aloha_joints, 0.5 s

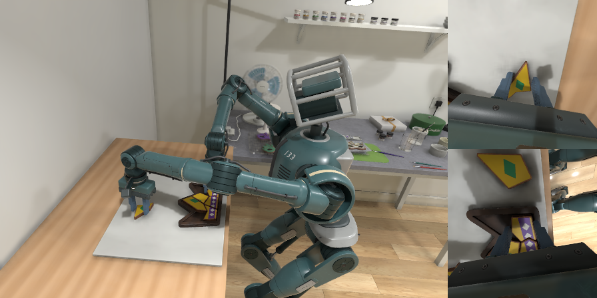R joints 126 8 -116 103 -57 66 -7, 375 17 38, 0 0 -100, -100 7 0, 46. L joints 107 7 -123 41 -56 83 98, 625 128 30, 0 0 -100, 95 -32 0, 40. Torso joints 267. Base. Camera 383 867 695, -4 -87 -49, -100 2 6
[1.860, 0.119, -2.153, 0.711, -0.969, 1.457, 1.714, 0.36, 2.198, 0.137, -2.023, 1.793, -0.990, 1.159, -0.118, 0.42, 0.267, 0.000, 0.000, 0.000]

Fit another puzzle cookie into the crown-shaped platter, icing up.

[1.861, 0.120, -2.153, 0.712, -0.969, 1.457, 1.714, 0.32, 2.193, 0.142, -2.020, 1.791, -0.986, 1.160, -0.124, 0.55, 0.267, 0.000, 0.000, 0.000]
